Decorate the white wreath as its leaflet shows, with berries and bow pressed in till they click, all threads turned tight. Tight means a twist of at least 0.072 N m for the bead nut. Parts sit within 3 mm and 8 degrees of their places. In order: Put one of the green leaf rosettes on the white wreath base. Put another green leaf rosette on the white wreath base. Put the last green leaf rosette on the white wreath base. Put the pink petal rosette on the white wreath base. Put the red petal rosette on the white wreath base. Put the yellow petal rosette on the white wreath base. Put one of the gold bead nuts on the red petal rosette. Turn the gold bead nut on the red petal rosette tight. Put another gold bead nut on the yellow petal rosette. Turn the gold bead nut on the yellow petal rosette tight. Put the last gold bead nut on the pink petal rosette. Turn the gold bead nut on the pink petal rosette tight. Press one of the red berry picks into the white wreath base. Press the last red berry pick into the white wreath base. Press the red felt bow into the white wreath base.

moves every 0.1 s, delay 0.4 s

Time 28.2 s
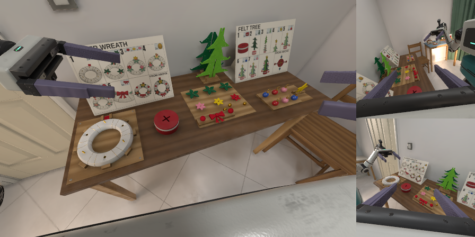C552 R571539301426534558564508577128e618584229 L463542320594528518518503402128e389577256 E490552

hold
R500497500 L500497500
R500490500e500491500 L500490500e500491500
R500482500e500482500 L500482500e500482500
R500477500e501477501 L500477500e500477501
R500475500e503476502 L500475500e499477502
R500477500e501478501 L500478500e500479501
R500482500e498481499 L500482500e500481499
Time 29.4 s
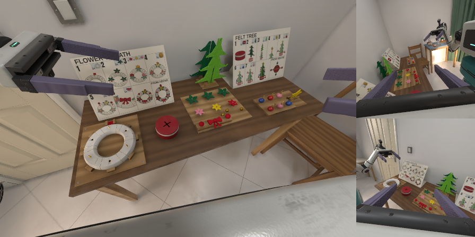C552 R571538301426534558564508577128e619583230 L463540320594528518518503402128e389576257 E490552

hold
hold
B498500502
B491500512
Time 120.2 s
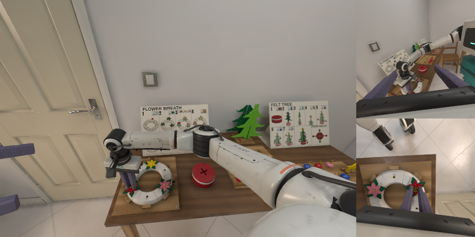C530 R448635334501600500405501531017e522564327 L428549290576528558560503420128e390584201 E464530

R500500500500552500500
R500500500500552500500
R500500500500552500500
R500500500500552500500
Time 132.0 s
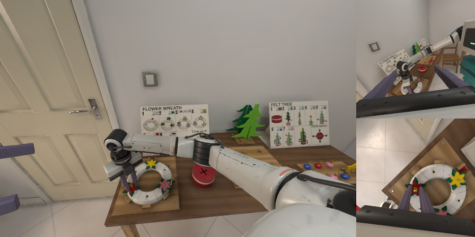C530 R447635334500600500566500575025e522571325 L428549290576528558560503420128e390584201 E464530

R500500500500447500500
R500500500500447500500
R500500500500448500500
R500500500500448500500
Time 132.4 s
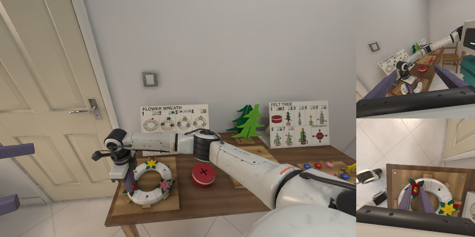C530 R447635334500600500491500600025e522567327 L428549290576528558560503420128e390584201 E464530

R500500500500447500500
R500499501500447501500
R500500500500447500500
R500500500500447500500
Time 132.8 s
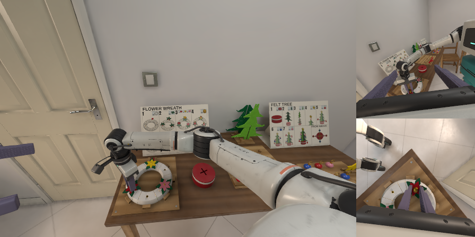C530 R447635334500600500416500554025e522564327 L428549290576528558560503420128e390584201 E464530

R500500499500459500500
R500500500500481500500
R500500500
R500500500500500500500
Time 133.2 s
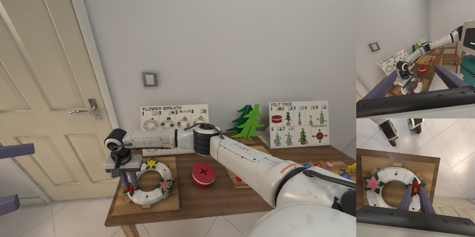C530 R447635334500600500401500486025e522562328 L428549290576528558560503420128e390584201 E464530

hold
R500500500500500500475
hold
hold
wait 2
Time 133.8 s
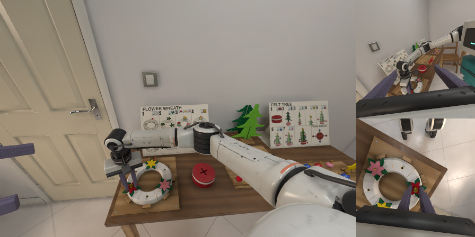C530 R447635334500600500409500460025e522561329 L428549290576528558560503420128e390584201 E464530

hold
R500500500500512500500
R500500500500534500500
R500500500500548500500
R500500500500551500500
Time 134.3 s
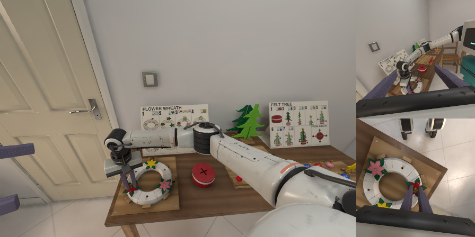C530 R447635334500600500409500460016e522561329 L428549290576528558560503420128e390584201 E464530

R500500500500552499500e499509496
R500500500499553500500
R500500499499553500500
R500500500500552500500
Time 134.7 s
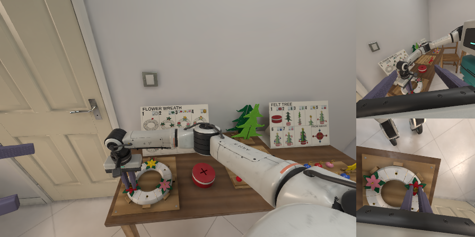C530 R447635334500600500400500502016e522562328 L428549290576528558560503420128e390584201 E464530

R500500500500552500500
R500500500500552500500
R500500500500553500500
R500500500499553500500
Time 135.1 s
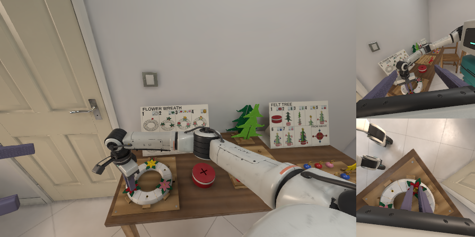C530 R447635334500600499432500574016e522566327 L428549290576528558560503420128e390584201 E464530

R500500500499552500500
R500500500500552500500
R500500500500552500500
R500500499500552500500
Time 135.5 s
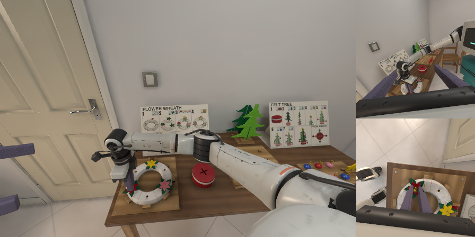C530 R447635334500600500506500600016e522568326 L428549290576528558560503420128e390584201 E464530

R500500499499553500500e498510495
R500500500499553500500
R500500500500553500500
R501500500500553499500
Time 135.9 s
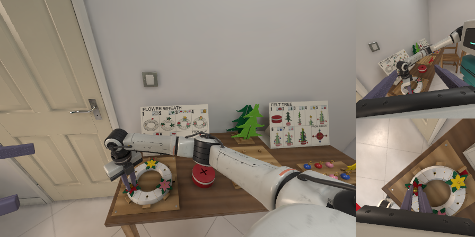C530 R447635334499600500582501558016e522572325 L428549290576528558560503420128e390584201 E464530

R501500500500548499500
R501500500500540500500
R500500500500529500500
R500500500500517500500
